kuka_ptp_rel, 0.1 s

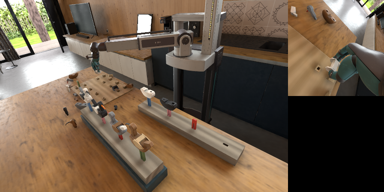R joints 48 90 238 -19 -75 49, 530 -603 995, -1 22 -98, -9 -97 -22, 35, tips 15 19 122, 23 69 123, 6 69 123, -8 28 65, -17 31 57. Torso joints 709. Base. Camera 1199 658 1541, -58 -60 -54, -66 74 -11

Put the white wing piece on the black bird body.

PTP_REL {A1 -1.52, A2 0.41, A3 -16.0, A4 -0.25, A5 -0.03, A6 -1.01}
GRIP(20.4)
